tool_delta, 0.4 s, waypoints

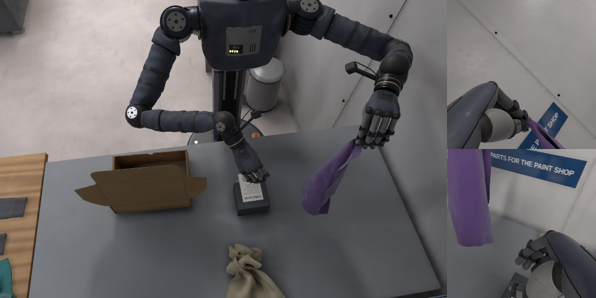R 160 991 480, 50 87 -2, 28 -18 -94, 26, tips 15 26 124, 21 67 125, 4 67 125, -13 68 121, -28 70 109. L 359 675 409, -23 69 -69, 39 71 58, 0, tips 12 -46 125, 22 -50 125, 4 -49 126, -12 -47 121, -28 -49 109. Base. Camera 1196, 2 87 49, 100 -3 0

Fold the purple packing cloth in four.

R499504499504520511500t500500500i500500500m500500500r500500500l500500500 L509501507499518517500t507464482i497521490m501510495r500500500l500500500 B500500500
